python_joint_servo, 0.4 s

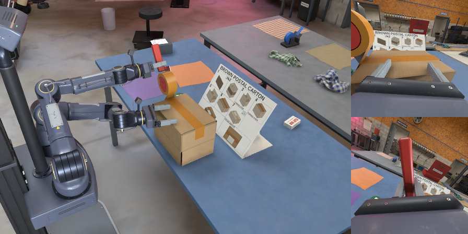R joints -85 82 -93 89 142 5 -110, 624 69 333, 100 0 0, 0 -86 52, 22. L joints 2 108 94 104 -9 -88 -118, 543 -149 204, 97 -26 -4, -26 -97 0, 100. Torso joints 420. Base. Camera -39 -1156 1083, 41 68 -61, 86 -51 1
right.servo_j([-1.484, 1.435, -1.617, 1.555, 2.472, 0.088, -1.926])
right.gripper.move(0.022)
left.servo_j([0.041, 1.884, 1.642, 1.823, -0.152, -1.537, -2.060])
left.gripper.move(0.100)
torso.move(0.420)
base.move(0.000, 0.000, 0.000)

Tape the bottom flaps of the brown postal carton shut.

right.servo_j([-1.486, 1.406, -1.514, 1.442, 2.357, -0.066, -1.984])
right.gripper.move(0.000)
left.servo_j([0.042, 1.892, 1.643, 1.817, -0.129, -1.546, -2.061])
